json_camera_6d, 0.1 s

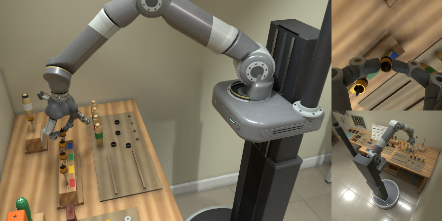R -401 87 1213, -16 78 61, 48 -48 74, 17, tips 0 -22 158, 30 105 171, 0 18 160, -30 110 169. Base. Camera 1721, 1 -84 -54
{"arm": {"position": [-0.401, 0.087, 1.213], "rotation": [-0.864, -0.407, 0.296, 0.478, -0.478, 0.737], "gripper": 0.017, "thumb": [0.000, -0.022, 0.158], "index": [0.030, 0.105, 0.171], "middle": [0.000, 0.018, 0.160], "ring": [-0.030, 0.110, 0.169]}, "base": [0.000, 0.000, 0.000]}

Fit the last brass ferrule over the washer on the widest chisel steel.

{"arm": {"position": [-0.401, 0.088, 1.214], "rotation": [-0.864, -0.409, 0.295, 0.478, -0.477, 0.738], "gripper": 0.002, "thumb": [0.000, -0.020, 0.157], "index": [0.030, 0.106, 0.170], "middle": [0.000, 0.014, 0.159], "ring": [-0.030, 0.115, 0.165]}, "base": [0.000, 0.000, 0.000]}
